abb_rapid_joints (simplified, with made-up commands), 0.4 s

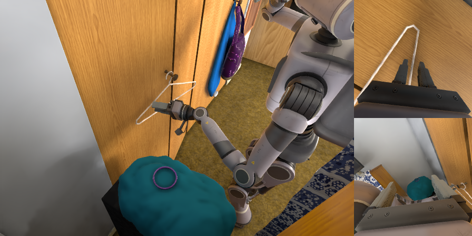R joints 82 31 -30 135 -95 58 54, 272 -1 1371, 20 98 -7, 91 -21 -35, 94. L joints 3 26 -22 108 -38 -42 -4, 543 285 924, 97 17 -17, 9 41 91, 28. Torso joints 422. Camera 126 854 1642, 32 -59 -74, -85 -53 5
T_ROB_R: MoveAbsJ [82.2,30.8,-29.9,134.9,-95.2,57.5,53.7], v10, fine, tool0;
T_ROB_R: g_MoveTo 94.0;
T_ROB_L: MoveAbsJ [2.9,25.7,-22.1,107.5,-38.4,-41.8,-3.5], v10, fine, tool0;
T_ROB_L: g_MoveTo 28.2;
Set_torso [422.0];

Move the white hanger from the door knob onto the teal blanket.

T_ROB_L: MoveAbsJ [7.4,24.7,-22.5,102.3,-37.5,-40.2,-4.1], v80, fine, tool0;
